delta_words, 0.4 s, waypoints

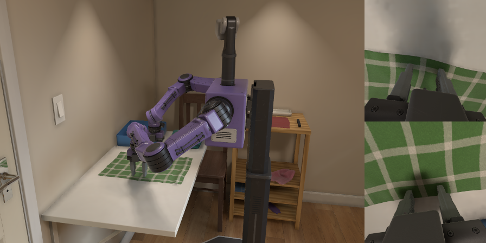R -149 718 1682, 0 100 1, -98 0 21, 46. L -206 717 1429, 0 100 0, -98 0 22, 46. Base. Camera 1526, 0 31 95, 100 0 0

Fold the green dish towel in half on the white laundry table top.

R down 17 tipaway 0 L left 2 down 17 away 1 tipaway 0 B500500500
